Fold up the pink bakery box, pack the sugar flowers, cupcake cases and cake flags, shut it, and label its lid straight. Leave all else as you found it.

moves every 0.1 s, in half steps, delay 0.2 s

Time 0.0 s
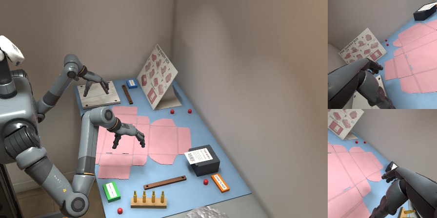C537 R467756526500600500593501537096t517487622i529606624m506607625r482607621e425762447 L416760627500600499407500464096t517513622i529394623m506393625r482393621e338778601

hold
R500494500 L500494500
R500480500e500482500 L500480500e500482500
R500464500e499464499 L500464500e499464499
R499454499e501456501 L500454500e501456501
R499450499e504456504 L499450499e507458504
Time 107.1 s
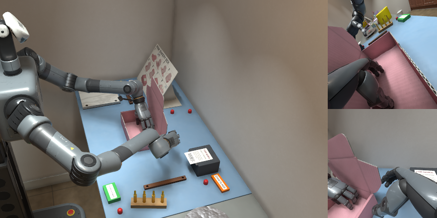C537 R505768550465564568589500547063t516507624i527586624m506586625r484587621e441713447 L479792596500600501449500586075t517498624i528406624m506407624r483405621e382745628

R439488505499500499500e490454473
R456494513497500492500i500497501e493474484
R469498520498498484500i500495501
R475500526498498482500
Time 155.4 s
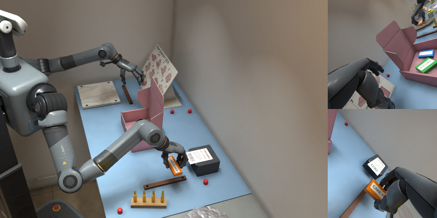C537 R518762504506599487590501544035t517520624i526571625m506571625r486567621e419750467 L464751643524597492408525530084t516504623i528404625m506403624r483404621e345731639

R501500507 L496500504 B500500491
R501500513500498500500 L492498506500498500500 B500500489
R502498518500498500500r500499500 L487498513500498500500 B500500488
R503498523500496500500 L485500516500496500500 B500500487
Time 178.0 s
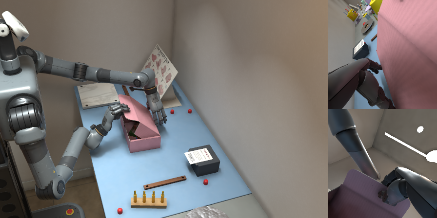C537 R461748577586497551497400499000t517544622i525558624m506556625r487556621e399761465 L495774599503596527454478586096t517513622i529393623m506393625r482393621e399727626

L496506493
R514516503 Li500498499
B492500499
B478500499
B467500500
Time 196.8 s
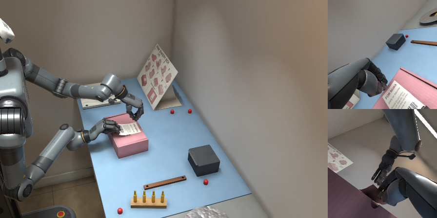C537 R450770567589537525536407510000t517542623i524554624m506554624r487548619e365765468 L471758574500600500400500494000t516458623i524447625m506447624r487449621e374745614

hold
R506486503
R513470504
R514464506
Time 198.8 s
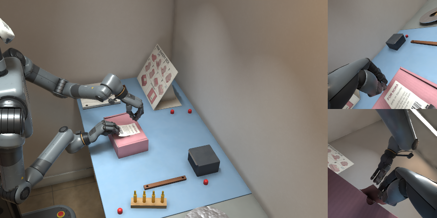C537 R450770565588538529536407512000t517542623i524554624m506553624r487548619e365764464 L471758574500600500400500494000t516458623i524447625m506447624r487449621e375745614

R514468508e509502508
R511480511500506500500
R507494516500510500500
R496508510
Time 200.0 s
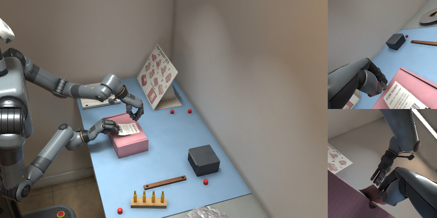C537 R449770566589538525536407510000t517542623i524554624m506554624r487548619e364765467 L471758574500600500400500494000t516458622i524447625m506447624r487449621e374745614

R500500500
L500502500500502500500
L499508501500516500500t501501500i500499500m500498500r500497500
L497516503500530500500t500508501i501493501m500494501r499492500
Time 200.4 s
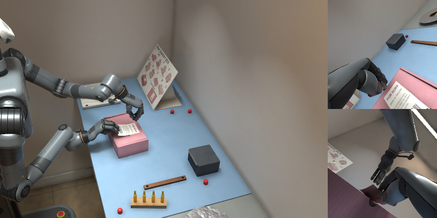C537 R449770566589538525536407510000t517542623i524554624m506554624r487548619e364765467 L471759573500600500400500494000t516458622i524447625m506447624r487449621e374745614

L496520504500536500500t500513501i501489501m500491501r499489500
L496522504500538500500i501490500r499492500
L497522503500538500500i501495500r500495500
L497522503500538500500t501502500
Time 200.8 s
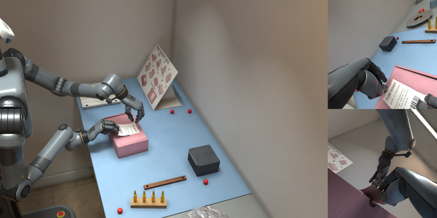C537 R449770566589538525536407510000t517542623i524554624m506554624r487548619e364765467 L471762574500600500401500516010t516466623i525440625m506440625r486440621e372745617

L497524503499536501500
L496528504499534501500r500499500
L497530503500526500500t500499500i500501499
L499532501500516500500t500499500
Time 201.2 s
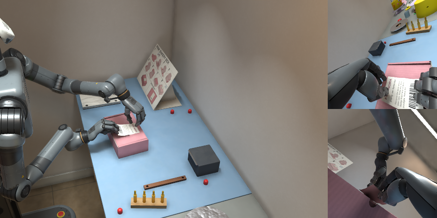C537 R449770566589538525536407510000t517542623i524554624m506554624r487548619e364765467 L470768575500600500410500543017t516470623i525436625m506437625r486437621e371744621

L500532500
L500526500
L499516501
L499514501m500499500
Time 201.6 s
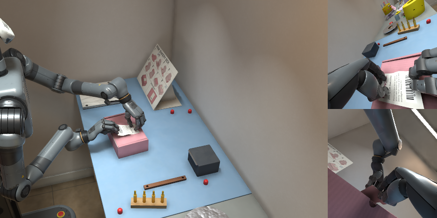C537 R449770566589538525536407510000t517542623i524553624m506554624r487548619e364765467 L470773575500600500415500552016t517470624i525437624m506438625r486437621e370744622

hold
Rt503514494m500491495
Rt502511496i500494498m500493497 L499514501500500500500
Rt501504499i500498499m500498499
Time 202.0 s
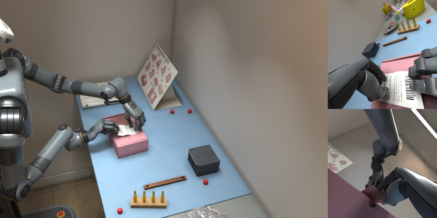C537 R449770566589538525536407510000t517542623i524553624m506554624r487548619e364765467 L470774575500600500415500552016t517470623i525437624m506438624r486437621e370744622

Rt500499500i500501500m500501500r500501500 Li500499501
Rt500499500i500502500m500502500r500502500
Rt500498500i500502500m500502500r500503500
Rt500498500i500503500m500503500r500503500
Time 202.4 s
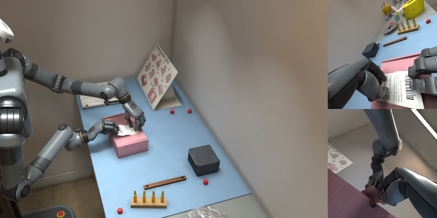C537 R449770566589537525536407510000t516540623i524554624m506555625r487549619e364765467 L470774575501600500415500553015t517469623i525438625m506437624r486437621e369744622

Rt500494500i501506500m500506500r499508501
Rt500491500i501506501m500506500r499509501
Rt500491500r499510501
Rt501493500i500503501
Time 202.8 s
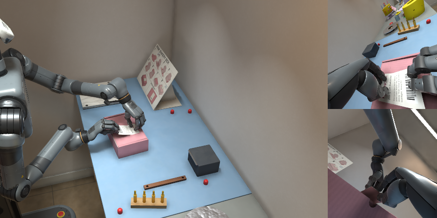C537 R449770566589538525536407510009t516534623i525560624m506561624r487556620e364765467 L470774575501600500415501553016t517470623i525438625m506437624r486437621e369744622

Rt501495500 Li500498500
R494502497
R489502494t500498500
R484504493500500500500 Lt501499500
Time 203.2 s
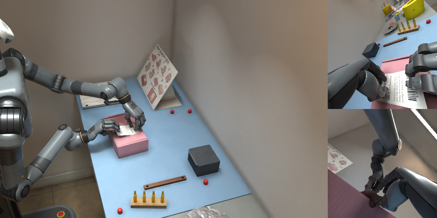C537 R449770566589537525536407510018t517529623i525562625m506563625r486562621e364765467 L470774575501600500415501553016t517470623i525438624m506437624r486437621e369744622

R482502493t499499500r500501500 Lt500499501i500498501
R479502493
R482500493t498500500 Lt498498500
R489500494
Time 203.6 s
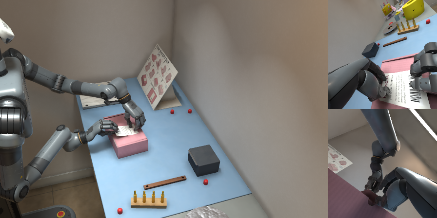C537 R446770565589537525536407510018t518528624i525562625m506563625r486563621e363764466 L470774575500600500415500553017t519470624i525437625m506437624r486437621e369744622

Rt499502500 Lt497498499i500499500
Rt500502500 Lt497498499
Lt497498499
hold
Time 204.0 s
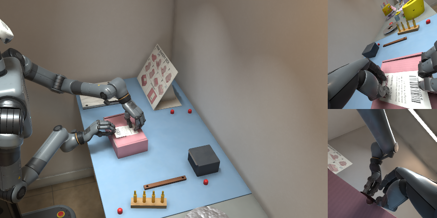C537 R444770564589537525536407510017t516529623i525562625m506563625r486563621e361764464 L470774575500600500415501552016t518469624i525436625m506437624r486437621e369744622

Rt500501500 Lt497499500
R504502501 Li500499500
hold
R504502501 Li500500501
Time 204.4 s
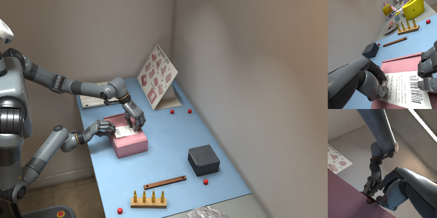C537 R444770564589537525536407510016t516530623i525562625m506563625r486563621e361764464 L470774575501600500415501553015t516468623i525437625m506437624r486437621e369744622

Lt499501500i500501500
hold
hold
R490502479496494507500t500494500i501506500m500506500r500505500 Lt500501500
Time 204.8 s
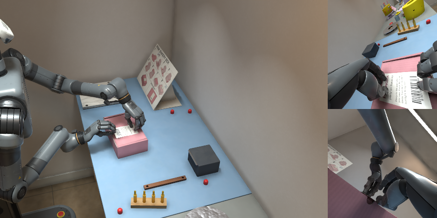C537 R444770564589537525536407510015t517531623i525562625m506563625r486563621e361764464 L470774574501600500415501553015t516468623i525437625m506437624r486437621e369744622

R481502456492488517500t500493500i501507500m500507500r499506500e473478437
R495504448490484524500e477472429
R514508449489482526500
R521510453489480526500
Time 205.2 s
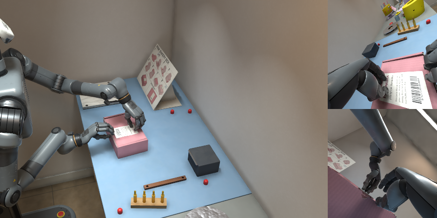C537 R442771558584546529543411516026t517526623i525568625m506568624r486568621e358762458 L470774575501600500415501553015t516468623i525437625m506437624r486437621e369744622

R522508457489480526500 L497514503t500502500
R528510463490480524500 L487514496
R534514472492484520500 L473514490t501502501
R535518490494490514500 L466514486t501502501
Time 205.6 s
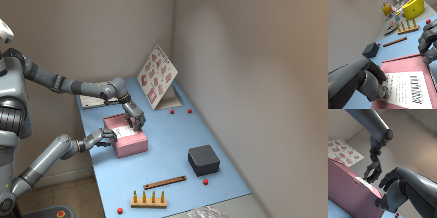C537 R445773548569563536555422530029t516524623i526569625m506570625r485569621e359755443 L470774575501600500415501552015t516468623i525437625m506437624r486437621e369744622

R531518505 L463514486
R518512510 L463514486t502504501
L463514486
L465514485t503506502
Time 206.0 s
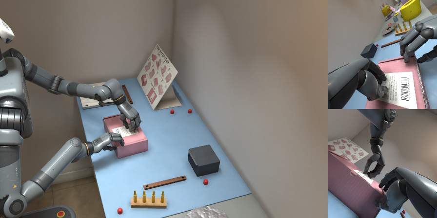C537 R452777547561569538559428537029t516524623i526569625m506570625r485569621e372751436 L463774572501600500415501552012t515466623i525437625m506437624r486437621e365746623

L467512485t502505501
Rt501501501 L467512485
L466506489t501506501i500498500m500499500r500499500
L473476507500496503500
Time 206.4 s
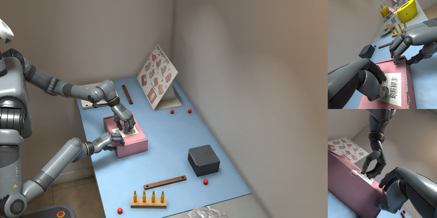C537 R452777547561569538559428536030t516523623i526569625m506570625r485569621e373751437 L456774569501600500415501552015t517469623i525437625m506437624r486437621e360748623

Rt501501500 L485444530500488503500t501507501i500496500m500497500r500497500
L486440554500482500500t499502500m500496500r500497500
L482454569500478500500t499500499r500497500
L479466578500476500500t499501499i500496500m500496500r500496500
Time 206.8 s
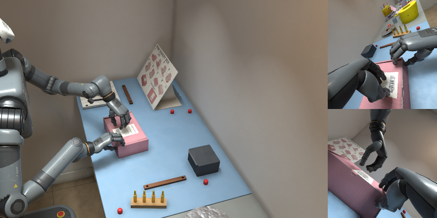C537 R452777547561569538559428536029t517524624i526569625m506570625r485569621e373751437 L452766572500600500412500548024t518475624i525434625m506435624r486435621e357748625

R497498497t501499500i500502500m500501500r500502500 L479468578500474500500t499500499i500498500m500498500
R484484479500496500500t500498500e486482477 L481468576500474500500t500505500i500495500m500495500r500495500
R474470461500492500500m500502500 L482468575501476501500t500502500i500498500m500497500r500497500
R486468452500490500500t499496500i500503500m500503500r500503500 L481466574501476501500t500506500i501494500m500494500r499494500
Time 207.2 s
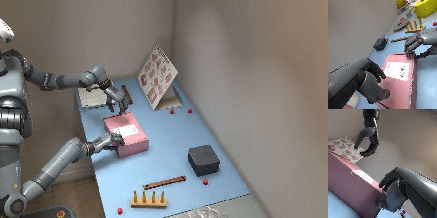C537 R451776545561570538559428537030t517524624i526571625m506570625r485571621e371749435 L447758591500600499404501528029t517476623i526431625m506431624r485430621e349747632

R503474452500486500500t500498500i500501500m500502500r500501500 L479468575500474500500t500502500i500498500m500498500r500498500
R514478452500484500500t500495500i500504500m500504500r500504500 L481468576500474500500t500507500i501493500m500494500r499494500
R517478455500484500500t500499500i500501500m500501500r500501500 L483472571501478501500
R517478455500486500500t500495500i501505500m500505500r499506500 L490482544501486501500m500496500
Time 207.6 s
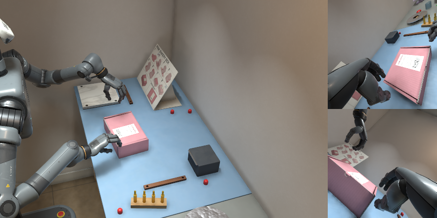C537 R450770535557570544555428543036t517521624i526573625m506573625r485573621e373736422 L443751608500600499400500509038t517481623i526426625m506426624r485425621e343744636

R514478457500486500500m500504500 L494494514i500499500
R508486472
hold
hold
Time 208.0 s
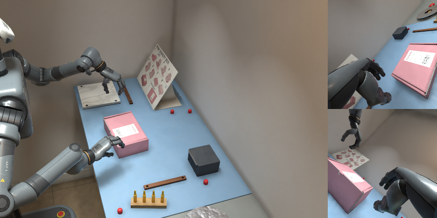C537 R452765526552570549551428548045t517516624i526578625m506578625r485578621e375724415 L441748614500600500400500503047t517485623i526422625m506422624r485422621e342743637

hold
hold
hold
R499500499
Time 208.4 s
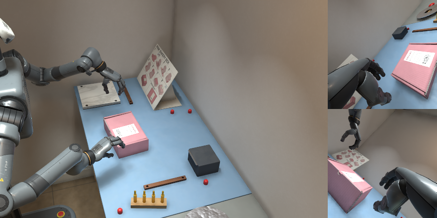C537 R452765527552570549551428548046t517516624i526578625m506578625r485579621e375724415 L441748614500600500400500503047t517485623i526422625m506422624r485422621e342743637

R497498500
R497498500
hold
hold
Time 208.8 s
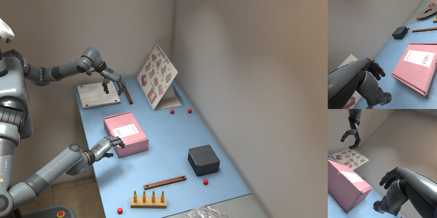C537 R452765527552570549551428548046t517516624i526578625m506578625r485579621e374724415 L441748614500600500400500503047t517485623i526422625m506422624r485422621e342743637

hold
hold
hold
hold
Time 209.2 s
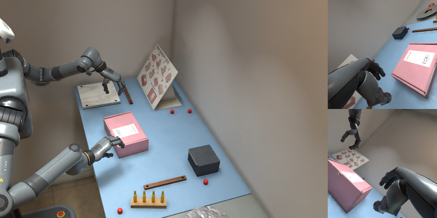C537 R452765526552570549551428548046t517516624i526578625m506578625r485579621e374724415 L441748614500600500400500503047t517485623i526422625m506422624r485422621e342743637

hold
hold
hold
hold
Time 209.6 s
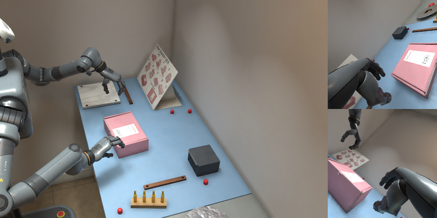C537 R452765526552570549551428548046t517516624i526578625m506578625r485579621e374724415 L441748614500600500400500503047t517485623i526422625m506422624r485422621e342743637

done
